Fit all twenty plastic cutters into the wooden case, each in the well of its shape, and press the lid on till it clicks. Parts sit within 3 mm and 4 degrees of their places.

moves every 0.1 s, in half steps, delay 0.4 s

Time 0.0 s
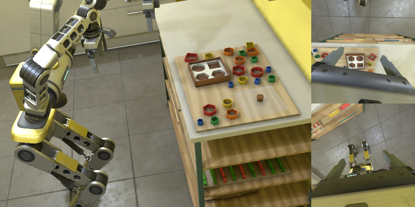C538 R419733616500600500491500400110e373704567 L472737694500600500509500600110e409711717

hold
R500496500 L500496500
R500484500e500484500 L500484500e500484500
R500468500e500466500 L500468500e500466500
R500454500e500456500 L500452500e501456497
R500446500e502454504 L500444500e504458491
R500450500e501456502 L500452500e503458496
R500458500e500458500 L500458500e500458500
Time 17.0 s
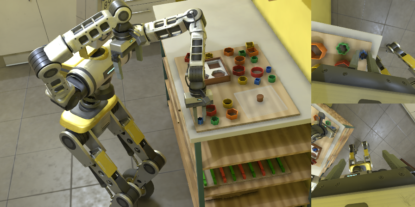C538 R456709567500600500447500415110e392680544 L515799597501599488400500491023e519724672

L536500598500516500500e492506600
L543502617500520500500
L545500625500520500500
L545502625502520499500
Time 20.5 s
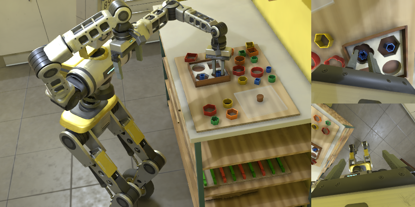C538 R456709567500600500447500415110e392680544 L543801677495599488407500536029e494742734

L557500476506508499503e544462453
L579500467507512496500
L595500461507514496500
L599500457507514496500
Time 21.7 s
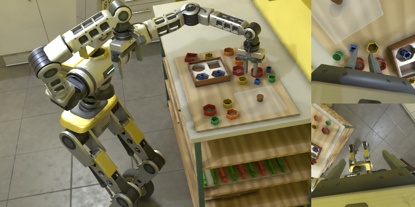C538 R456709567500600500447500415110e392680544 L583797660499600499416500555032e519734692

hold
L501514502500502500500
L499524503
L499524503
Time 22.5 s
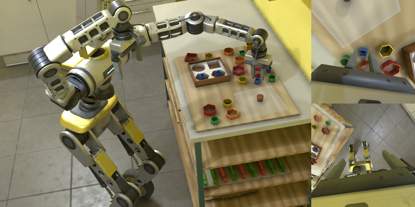C538 R456709567500600500447500415110e392680544 L585803659500600500417500556032e520738688

hold
hold
L500496500
L500476500
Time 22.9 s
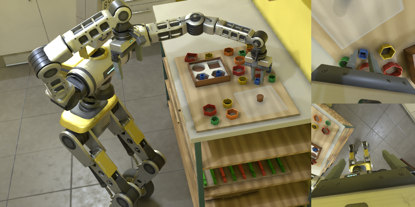C538 R456709567500600500447500415110e392680544 L586804659500600500417500556021e520738688

L500452500
L495442503500498500500
L489450510500494500500
L472470525500486500500
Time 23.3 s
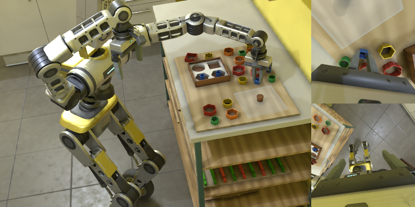C538 R456709567500600500447500415110e392680544 L586802659500600500417500556021e520737688

L454490541500478500500e475476580
L432500557500468500500
L419500566500462500500
L414500570500460500500
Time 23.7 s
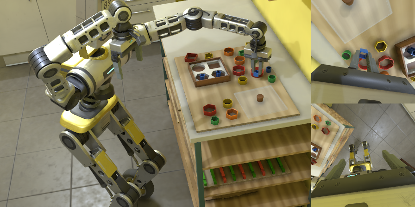C538 R456709567500600500447500415110e392680544 L581792663500600500413500550021e518732694

L415500572499460503500
L415502572499460503500
L417500571501460502500
L420500567500462500500
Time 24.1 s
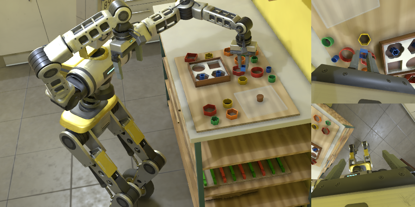C538 R456709567500600500447500415110e392680544 L567792675501600500404501528021e508731717

L428500561500464500500
L446508548501472502500
L465512533501482502500
L482510518
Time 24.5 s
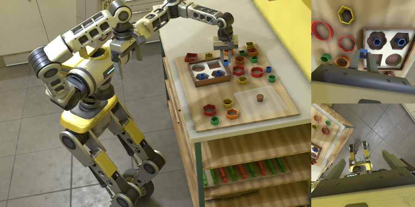C538 R456709567500600500447500415110e392680544 L549792689501600500400501500021e493741735

L494504505501498502500
hold
hold
L501508502
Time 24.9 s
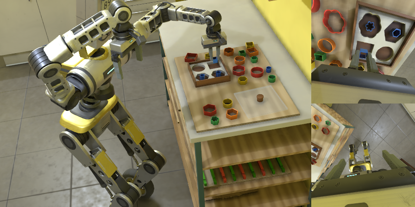C538 R456709567500600500447500415110e392680544 L540794697501600500401501485021e484748741

L501516502
L500526500
L500532500
L500528500
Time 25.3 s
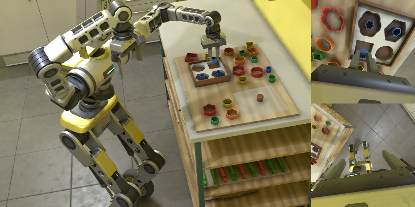C538 R456709567500600500447500415110e392680544 L540795697500600500401500485021e484748741

L500518500
L500508500
hold
hold
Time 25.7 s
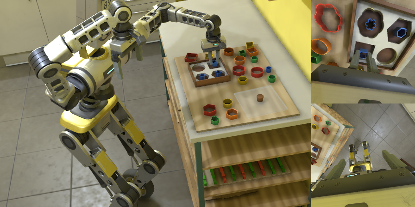C538 R456709567500600500447500415110e392680544 L540801697500600500401500485021e484748742

L500500500500500500506
hold
hold
hold
L500488500
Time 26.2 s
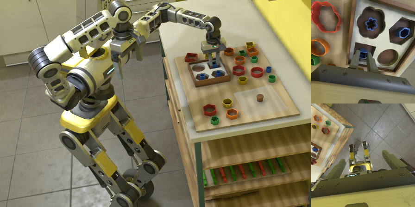C538 R456709567500600500447500415110e392680544 L540802697500600500401500485021e484748742

L500470500
L504464498
L509476495497498499500
L528490493495490498500
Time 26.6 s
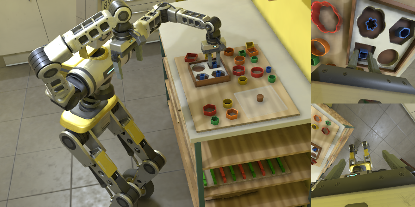C538 R456709567500600500447500415110e392680544 L540801697500600500401500485027e484748742

L554496486490480498500
L580498477485472496506
L602500471479464493500
L615500466478458491500e553458451
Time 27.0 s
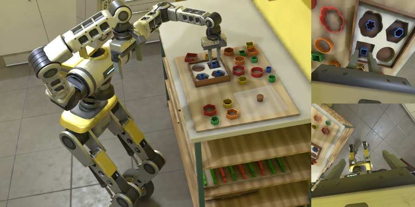C538 R456709567500600500447500415110e392680544 L543795696501600498402500482027e485747741

L620498466478456488500
L622494466479456486500
L620498466478458484500
L618498467480460483500
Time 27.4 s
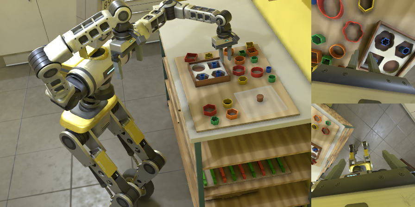C538 R456709567500600500447500415110e392680544 L560795691505599487408500462027e496739733

L610498469483460484500
L590508475487466484500
L564524481491476487500
L538528490494486492500
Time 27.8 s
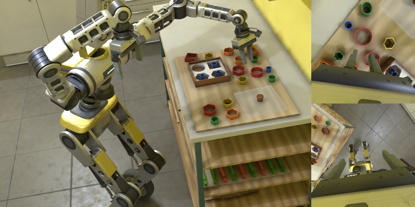C538 R456709567500600500447500415110e392680544 L589795683522594475426500432033e508735719

L516516496
hold
hold
L501500502
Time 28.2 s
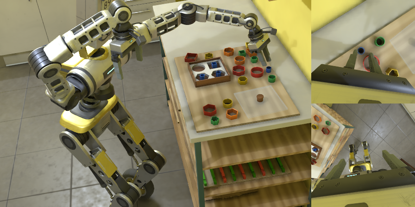C538 R456709567500600500447500415110e392680544 L602798679534590474440500420033e514738709

hold
hold
L500512500
L501522502
L501522502
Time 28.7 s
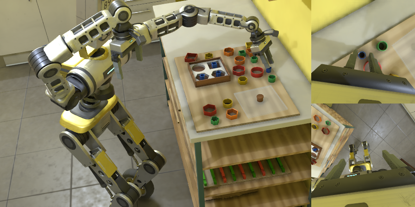C538 R456709567500600500447500415110e392680544 L604799679535590474441500420033e514738708

L500514500
hold
L500502500500500500488
L500502500
